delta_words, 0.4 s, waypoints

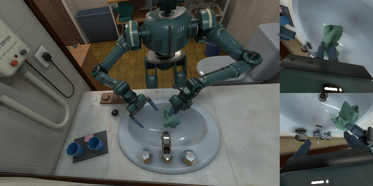R -47 645 292, 55 70 -45, 70 -9 71, 110. L 78 696 324, -51 80 -31, 82 56 9, 13. Base. Camera 787, -12 81 57, 99 15 0

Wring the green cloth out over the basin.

R right 14 up 6 away 43 tipnear 4 ccw 30 tipright 3 L left 5 up 25 away 12 tipaway 9 ccw 7 tipleft 6 close 6 B500500500
